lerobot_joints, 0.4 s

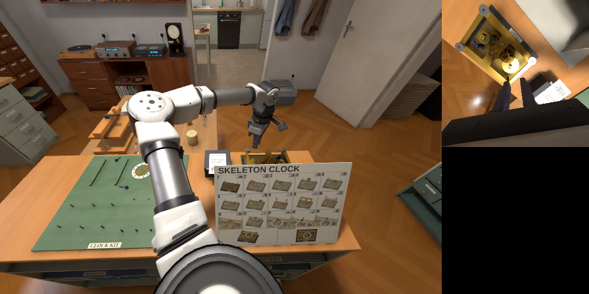R joints -29 106 98 95 74 81 60, 751 -165 173, -1 0 -100, -84 54 0, 21. Torso joints 668. Base. Camera 251 -2 662, 70 -2 -71, -3 -100 0
{"j1.pos": -29.1, "j2.pos": 106.4, "j3.pos": 98.5, "j4.pos": 94.5, "j5.pos": 73.8, "j6.pos": 80.6, "j7.pos": 59.7, "grip.pos": 19, "t1.pos": 668.3, "forward.pos": 0.0, "left.pos": 0.0, "turn_left.pos": 0.0}

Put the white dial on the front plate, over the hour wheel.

{"j1.pos": -42.5, "j2.pos": 106.7, "j3.pos": 100.0, "j4.pos": 100.1, "j5.pos": 74.4, "j6.pos": 77.9, "j7.pos": 51.3, "grip.pos": 19, "t1.pos": 668.4, "forward.pos": 0.0, "left.pos": -0.2, "turn_left.pos": 0.0}
